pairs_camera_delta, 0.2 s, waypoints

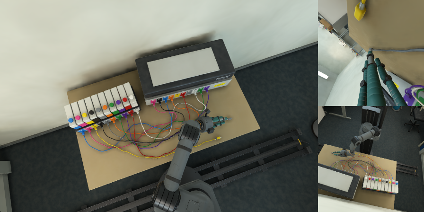R 427 91 1278, 87 -13 48, -41 37 83, 27. Base. Camera 1303, -1 -27 -96

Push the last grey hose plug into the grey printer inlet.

position x=+21 y=-3 z=+2 rotation rx=+0.0 ry=-0.1 rz=+0.0 grip=-1 | base forward=+0 left=+0 turn_left=+0.0
